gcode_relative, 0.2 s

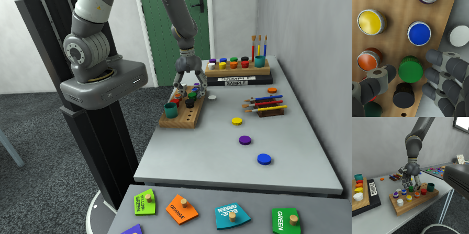R 232 329 76, 0 0 -100, 82 58 0, 44, tips 0 -34 176, 30 31 177, 0 33 178, -30 31 177. Base. Camera 827 -374 530, -61 59 -53, 75 65 -14

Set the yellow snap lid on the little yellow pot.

G91 G1 X5.2 Y-0.5 Z14.2 A0.0 B0.0 C0.0 S46.2
M100 (thumb) 0.0 -1.7 0.1
M100 (index) 0.0 2.1 1.1
M100 (middle) 0.0 1.3 0.1
M100 (ring) 0.0 1.1 1.0
